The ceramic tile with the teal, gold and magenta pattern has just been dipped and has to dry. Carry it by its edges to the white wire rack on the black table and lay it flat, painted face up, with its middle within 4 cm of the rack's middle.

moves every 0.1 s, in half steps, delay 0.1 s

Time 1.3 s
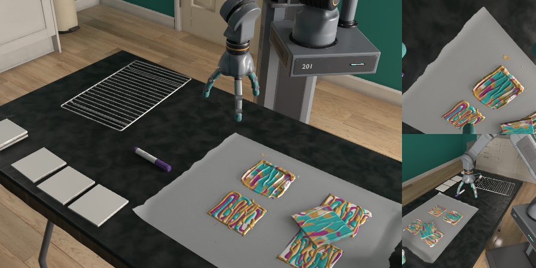C536 R525669518499600501588501452142t500418647i571541647m429541647e559552563

R543512450500546500500
R543512450500546500500
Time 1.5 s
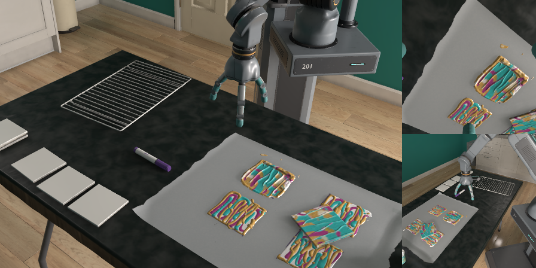C536 R529670514499600501580501440142t500418647i571541647m429541647e561554560

R543512450498546500500
R543512450498548500500
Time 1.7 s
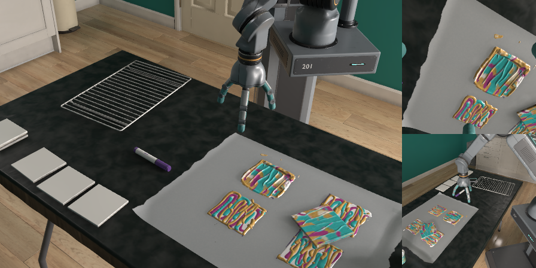C536 R532671509499600501571502430142t500418647i571541647m429541647e563555558

R544514452500548500500
R543512450500548500500
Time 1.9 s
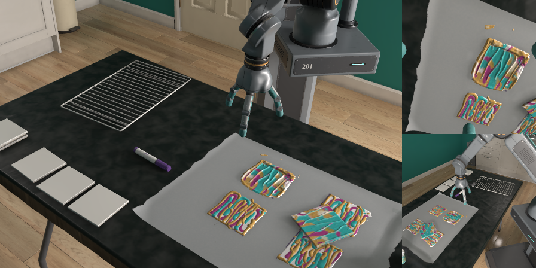C536 R536672505499600501561501421142t500418647i571541647m429541647e564557555

R543514450500546500500
R543514450500546500500
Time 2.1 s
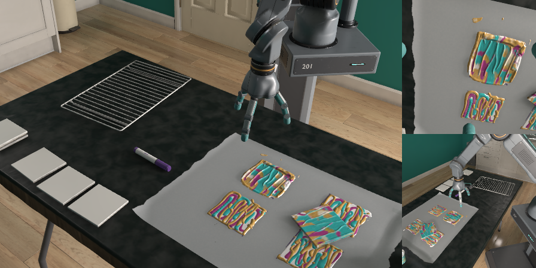C536 R540674501499600502549502413142t500418647i571541647m429541647e566559552

R543514450500546500500
R544514452500546500500
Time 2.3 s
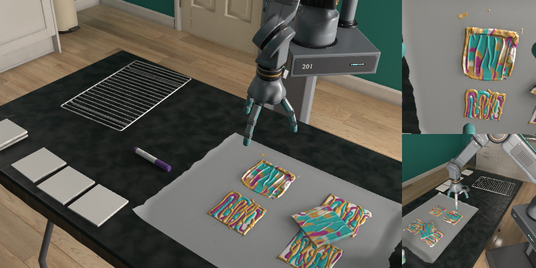C536 R543675496499600502537502407142t500418647i571541647m429541647e568561549

R544514452500548500500
R544514452500548500500
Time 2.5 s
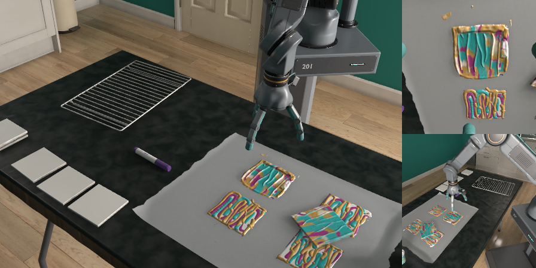C536 R547676492499600502524502403142t500418647i571541647m429541647e570564546

R543514450500548500500
R543514450500546500500
